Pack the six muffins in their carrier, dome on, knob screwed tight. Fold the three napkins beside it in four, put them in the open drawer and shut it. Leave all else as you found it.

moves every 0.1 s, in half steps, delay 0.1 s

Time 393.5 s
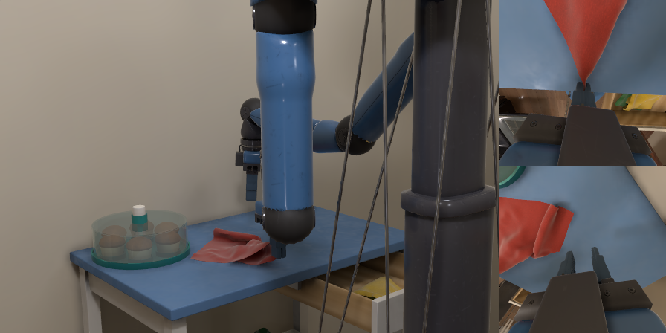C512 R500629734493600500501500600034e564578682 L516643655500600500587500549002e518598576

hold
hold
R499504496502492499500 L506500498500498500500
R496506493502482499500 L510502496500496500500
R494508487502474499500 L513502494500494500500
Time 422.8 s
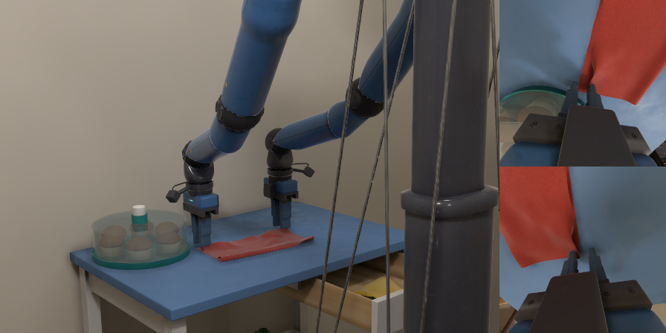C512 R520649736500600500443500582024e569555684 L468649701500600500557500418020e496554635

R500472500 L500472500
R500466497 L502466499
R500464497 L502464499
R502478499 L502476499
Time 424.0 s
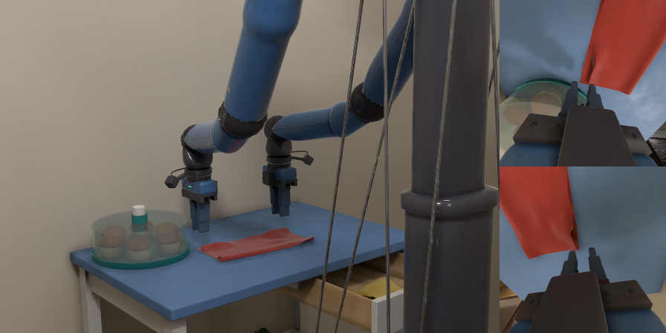C512 R520641736500600500447500585024e573559680 L469639699500600500560500420020e499560627

R508496485500534500500 L518450460503476495500
R510498484500534500500 L517450456503476495500
R509498486500534500500 L513454454503476497500
R509498486500536500500 L508462451503476497500
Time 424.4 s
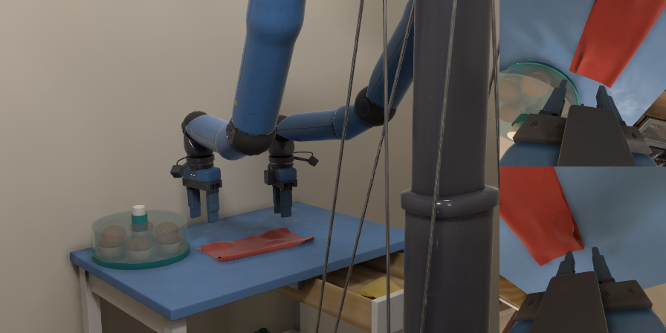C512 R522640732500600500470500595035e576561677 L472628691503600504573500431060e504567614

R508498488500536500500 L501472449503474497500
R508500485500536500500 L494480447502474499500
R507500486500534500500 L492484446502476499500
R508502488500534500500 L493484443503476497500
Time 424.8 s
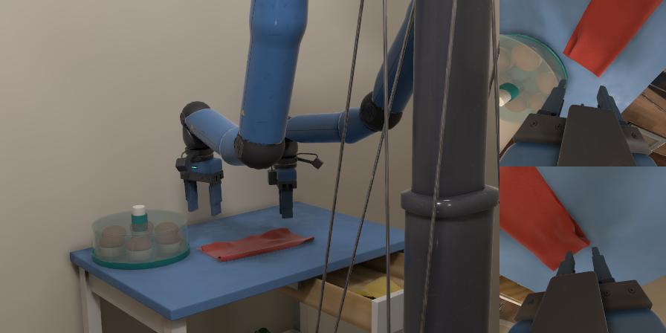C512 R524640730500600500498500600035e578563674 L472622679503600506585501447060e507570603

R508502488500536500500 L490486443504476499500
R508502488500536500500 L490486443503476500500
R508504488500534500500 L490486443502474499500
R506506489500534500500 L491486444502474499500
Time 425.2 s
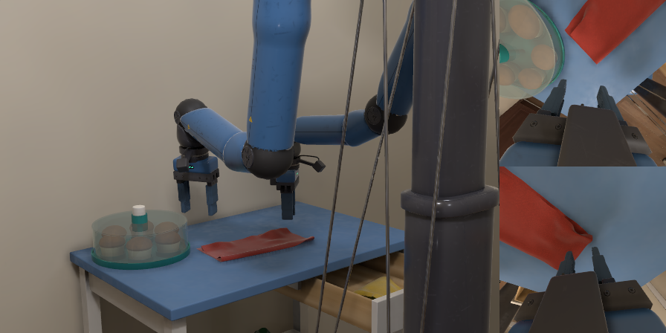C512 R525641727500600500525500597035e580565671 L470619666503599510593501464060e511573593

R504504489500536500500 L491486444503476500500
R505506488500536500500 L490484443503476500500
R508506488500534500500 L490484443503476497500
R506506489500534500500 L490486443503476497500
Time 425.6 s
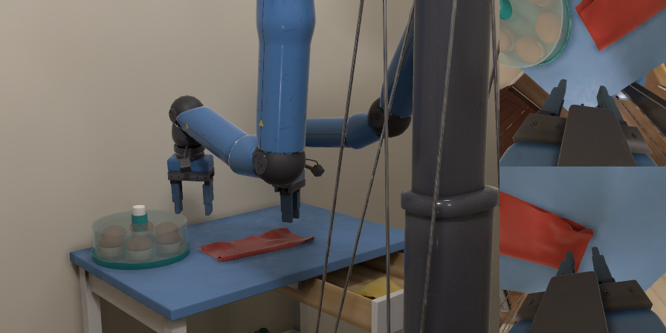C512 R527642724500600500550501586035e582566669 L467616654501599513598501482060e517573585

R505506490500536500500 L490486443503476500500
R506506489500536500500 L490486443503474500500
R506506489500534500500 L490486445503476500500
R506506489500532500500 L491486450502478499500
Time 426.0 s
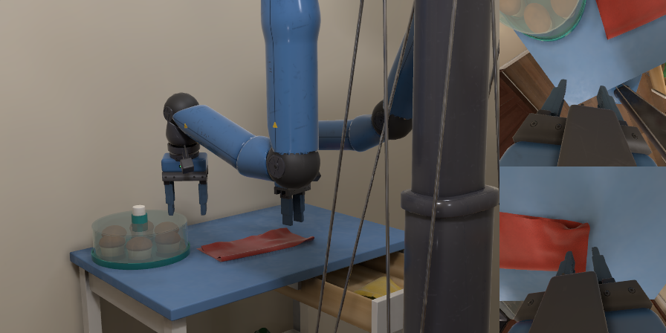C512 R528644722499600500572501570035e584567667 L465612641499599516600501502060e523573578

R506504492500528500500 L492488454502480499500
R503504495500522500500 L493492464502484499500
R502504496500516500500 L495494476500490500500
R503502497 L498496489500494500500
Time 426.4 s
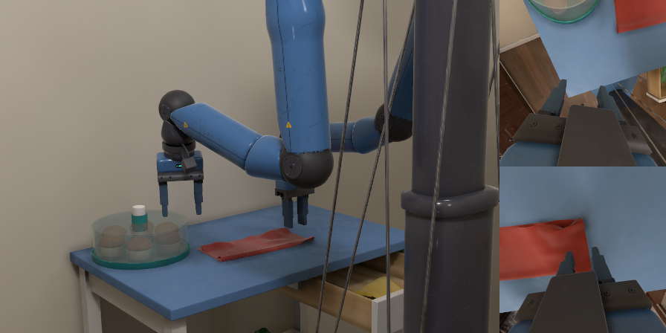C512 R529645720499600500584501554035e585568666 L463610632498598517599499515060e528573577

L500498497
hold
hold
R499522498500498500500
